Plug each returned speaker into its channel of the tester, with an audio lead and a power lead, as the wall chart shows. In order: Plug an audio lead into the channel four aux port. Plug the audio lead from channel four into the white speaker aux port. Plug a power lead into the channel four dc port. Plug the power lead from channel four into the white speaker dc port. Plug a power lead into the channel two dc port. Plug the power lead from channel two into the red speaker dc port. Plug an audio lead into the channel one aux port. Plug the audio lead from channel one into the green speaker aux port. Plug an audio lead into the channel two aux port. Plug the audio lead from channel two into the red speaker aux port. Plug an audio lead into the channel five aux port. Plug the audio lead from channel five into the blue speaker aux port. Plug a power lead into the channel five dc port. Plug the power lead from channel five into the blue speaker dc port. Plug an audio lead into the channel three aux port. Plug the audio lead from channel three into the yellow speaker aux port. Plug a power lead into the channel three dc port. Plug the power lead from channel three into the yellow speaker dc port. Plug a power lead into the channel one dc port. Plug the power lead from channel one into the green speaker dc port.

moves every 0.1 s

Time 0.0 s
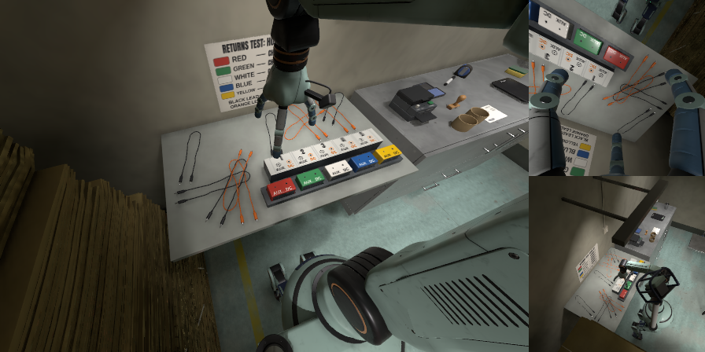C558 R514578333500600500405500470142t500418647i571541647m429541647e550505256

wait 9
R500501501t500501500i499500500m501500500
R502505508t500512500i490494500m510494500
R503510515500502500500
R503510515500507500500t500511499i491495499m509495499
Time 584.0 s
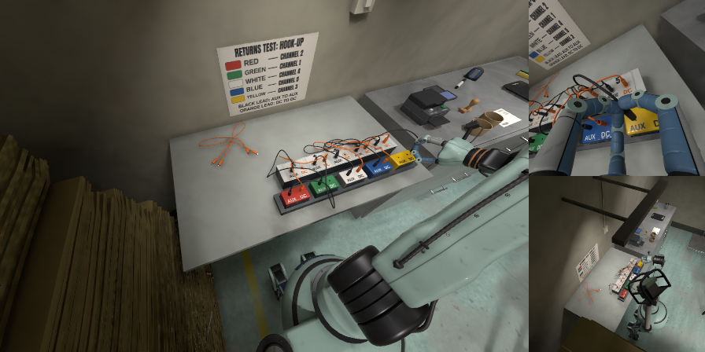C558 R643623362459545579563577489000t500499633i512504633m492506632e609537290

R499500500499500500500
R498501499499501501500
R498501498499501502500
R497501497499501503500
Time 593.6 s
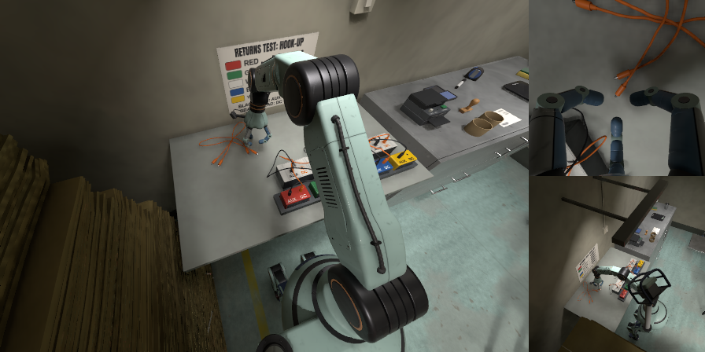C558 R491645384486597479553525581040t500472633i524514633m475514633e526548323

hold
hold
R500505500503499498500t500507500i496497500m505497500
R500511500506498496500
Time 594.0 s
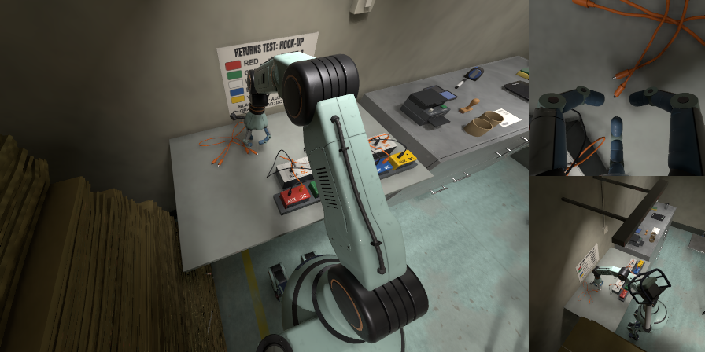C558 R492646384489598482552521583036t500475633i523513633m477513633e525547323

R500515500508498495500i496497500
R500517500509498495500t500503500i495498500m504498500
R500518499510497495500t500500498i496498498m504498498
R500517499509497495500t500508495i488493492m513493492
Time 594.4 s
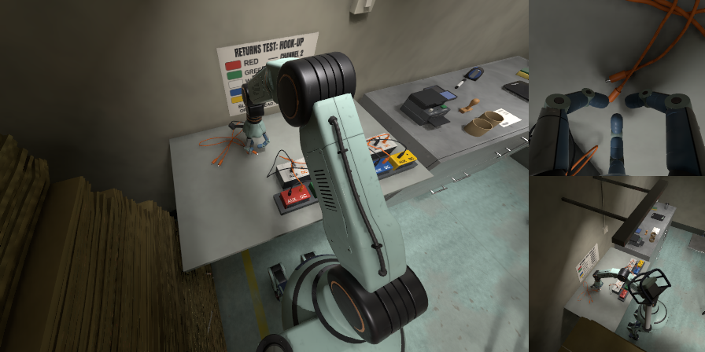C558 R492653385495600493551508586026t500479633i518511632m482511633e523546321

R500517500507498496500t500502498i495497497m505497497
R500517500504499497500t500508496i489494493m511494493
R500514500t500497503i505503505m494503505
R500511500m494504505
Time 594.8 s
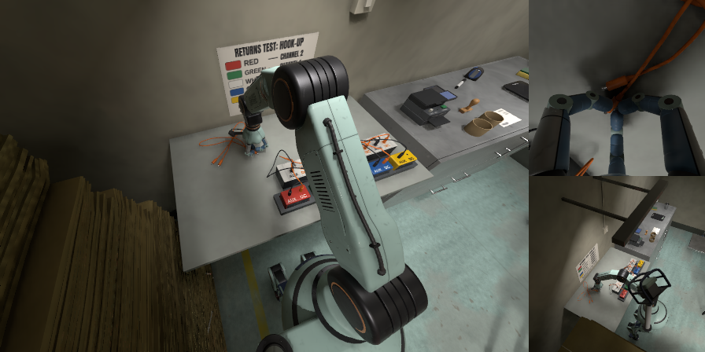C558 R492660385500600500549500587012t500483630i511507629m489507629e521547321

R497507502
R494503504i505502502
R492500505m498501500
R492500505i501501500
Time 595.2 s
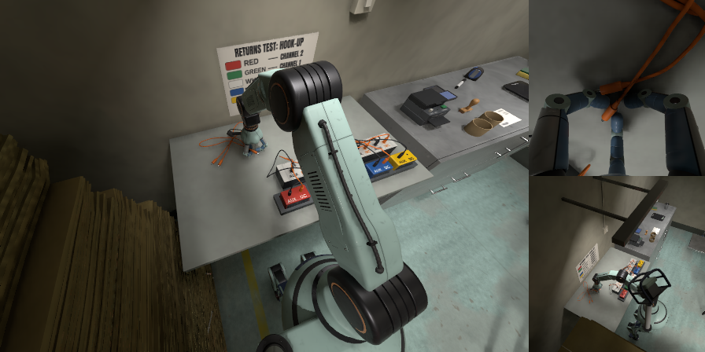C558 R490662386500600500549500587023t500480633i517510633m483510633e519550322

R492500505
R494500505
R497501503
R499503501
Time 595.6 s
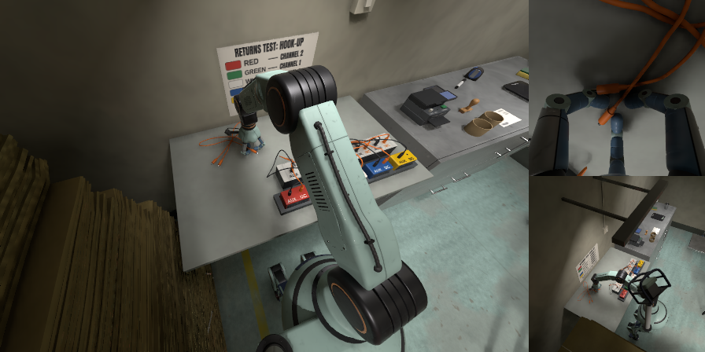C558 R488662388500600500549500587024t500480633i517510632m483510632e518552323

hold
hold
R500503500
R500504500i500499501
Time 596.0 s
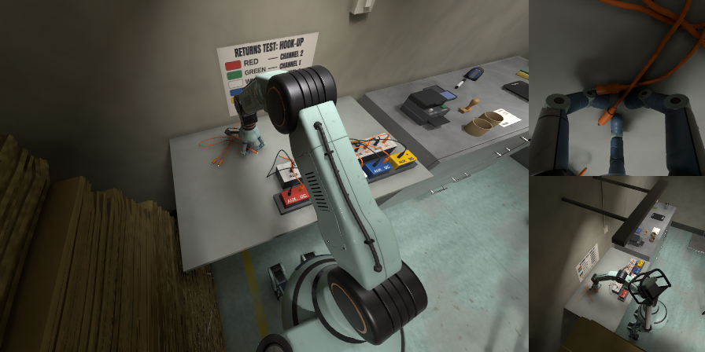C558 R487662389500600500549500587024t500480632i517510632m483510632e518552323

R500505500
Rt500499501i501499501
Rm500500501
R500504499500500500500
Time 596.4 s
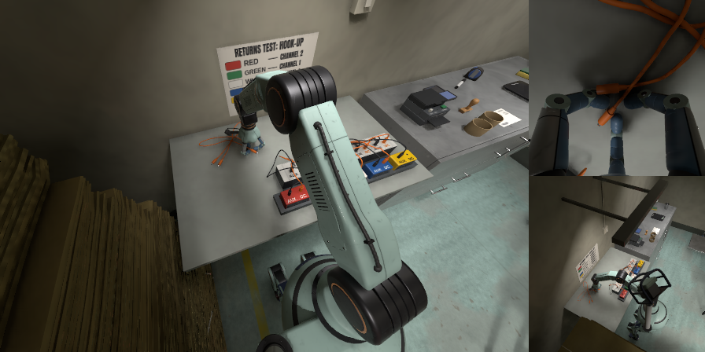C558 R487662389500600500549500587023t500480632i517510632m483510632e518552324

Rm500500502
hold
R500504500t500504501i497498501m504498501
R499505501i496498501
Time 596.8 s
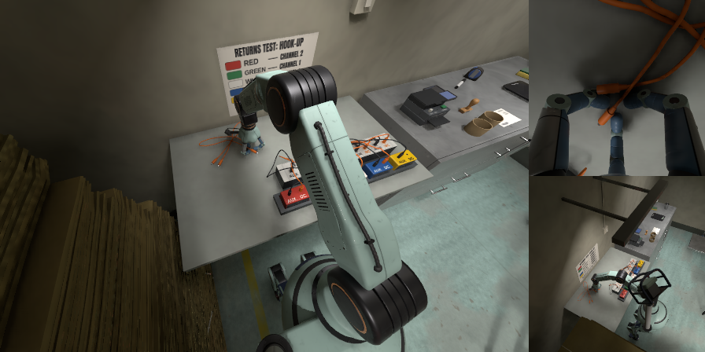C558 R487662389500600500549500587022t500481632i517509632m483510632e518552323

R498505503t500504500m504498500
Rt500503501i496498501m504498501
Rt500503501i496498501
Rt500498501m499501501
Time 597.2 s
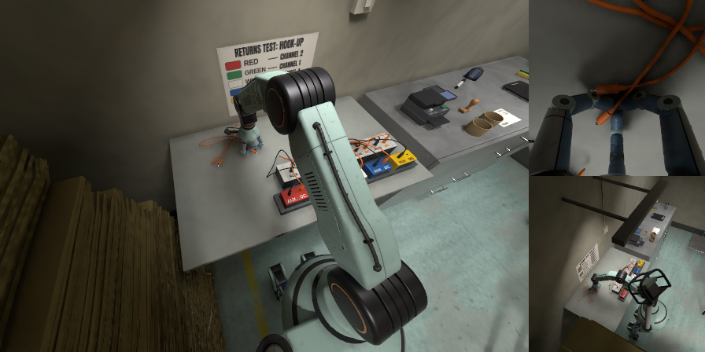C558 R487662389500600500549500587011t500486632i511506632m488507632e518553324

Ri496498500
Ri496497500
Rm499501501
Ri497498501
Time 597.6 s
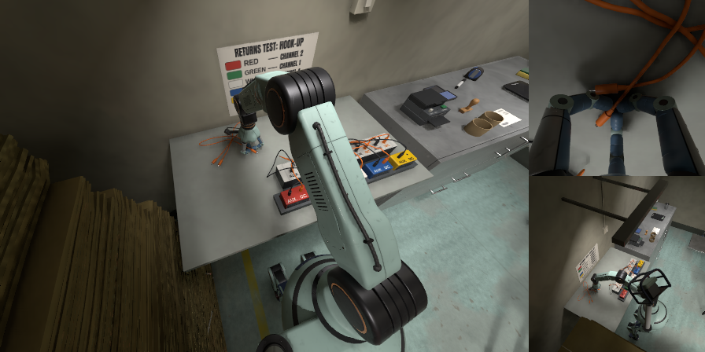C558 R487662390500600500549500587009t500485631i507504632m488507631e518553324

Ri497498501
R500501500i497498501
R500498499i497498501
R500493499i496498501
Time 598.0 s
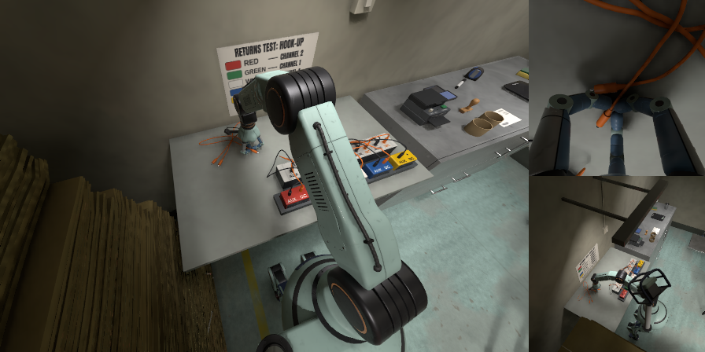C558 R487662389500600500549500587008t500483632i504502633m487508632e518553323

R500489500t500501500i498499500
R500486501t500508496i493496493m508495494
R500484500t500514492i486492485m516490488
R500483500t500517488i481489478m521488482
